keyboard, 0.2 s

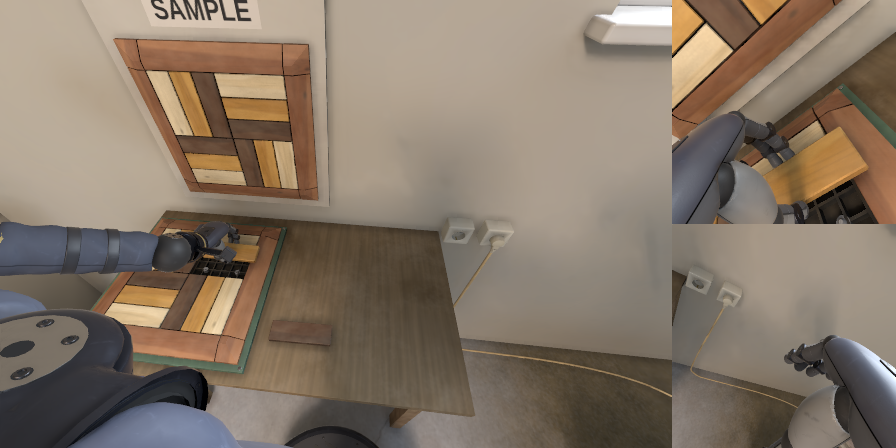R 463 269 75, 0 100 0, 41 0 91, 96, tips 15 -12 123, 21 106 124, 4 106 125, -13 107 122, -28 104 102. L -287 587 454, 2 98 20, -11 20 -97, 41, tips 15 -18 124, 24 -74 125, 7 -74 126, -10 -42 56, -22 -41 51. Base. Head 24 47. Camera 654, 0 73 68, 100 0 0

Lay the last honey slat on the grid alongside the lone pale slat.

L> a16 w6 x15
